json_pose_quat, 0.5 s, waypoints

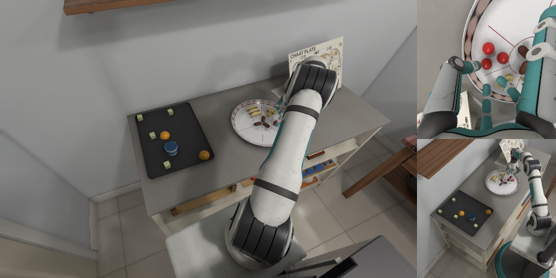R 494 -529 914, 0 0 -100, 99 12 0, 43, tips 0 -30 146, 111 -36 131, 18 24 147, -17 24 146, -110 -35 132. Base. Camera 10 151 1640, 55 -26 -79, -43 -90 0
{"arm": {"position": [0.494, -0.529, 0.914], "rotation": [0.001, -0.662, -0.749, -0.002], "gripper": 0.043, "thumb": [0.000, -0.030, 0.146], "index": [0.111, -0.036, 0.131], "middle": [0.018, 0.024, 0.147], "ring": [-0.017, 0.024, 0.146], "little": [-0.110, -0.035, 0.132]}, "base": [0.000, 0.000, 0.000]}

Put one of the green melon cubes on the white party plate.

{"arm": {"position": [0.495, -0.527, 0.914], "gripper": 0.044, "thumb": [0.000, -0.030, 0.147], "index": [0.114, -0.037, 0.128], "ring": [-0.017, 0.023, 0.146], "little": [-0.114, -0.037, 0.128]}}
